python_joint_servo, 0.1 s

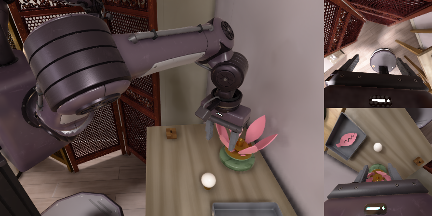R joints 22 135 -26 111 -72 38 -76, 319 -519 175, 6 -1 -100, 8 100 0, 56. L joints 149 22 -131 95 -75 52 150, 479 147 237, 0 0 -100, 0 -100 0, 110. Torso joints 544. Base. Camera -110 -655 577, 65 51 -57, 60 -80 -3
right.servo_j([0.382, 2.355, -0.449, 1.933, -1.253, 0.664, -1.322])
right.gripper.move(0.056)
left.servo_j([2.608, 0.376, -2.285, 1.658, -1.301, 0.910, 2.623])
left.gripper.move(0.110)
torso.move(0.544)
base.move(0.000, 0.000, 0.000)

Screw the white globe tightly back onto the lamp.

right.servo_j([0.542, 2.324, -0.607, 2.062, -1.237, 0.544, -1.031])
left.servo_j([2.607, 0.373, -2.285, 1.655, -1.301, 0.911, 2.622])
base.move(0.000, 0.000, -0.001)
